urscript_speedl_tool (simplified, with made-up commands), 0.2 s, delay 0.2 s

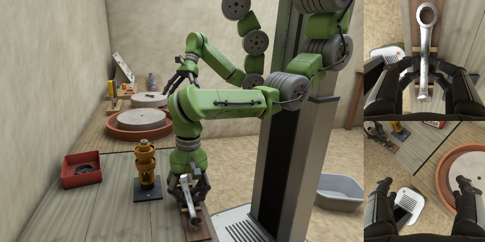R -9 241 937, -29 82 -49, -78 9 62, 126, tips 18 -74 147, 18 74 147, -18 74 147, -18 -74 147. L 13 403 494, 0 100 0, -98 0 -18, 12, tips 18 14 145, 18 -14 144, -18 -15 144, -18 14 145. Base. Camera 425, 0 36 93, 100 1 0

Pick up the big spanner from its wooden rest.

right: speedl(in_tool([0.000, 0.000, 0.000, 0.00, 0.00, 0.00]), a=5)
right: rq_move(0)
right: set_thumb([0.000, 0.000, 0.000])
right: set_index([0.000, 0.000, 0.000])
right: set_middle([0.000, 0.000, 0.000])
right: set_ring([0.000, 0.000, 0.000])
left: speedl(in_tool([0.009, 0.006, -0.130, 0.00, 0.00, 0.00]), a=5)
left: rq_move(255)
left: set_thumb([0.000, 0.000, 0.000])
left: set_index([0.000, 0.000, 0.000])
left: set_middle([0.000, 0.000, 0.000])
left: set_ring([0.000, 0.000, 0.000])
set_base([0.000, 0.000, 0.00])
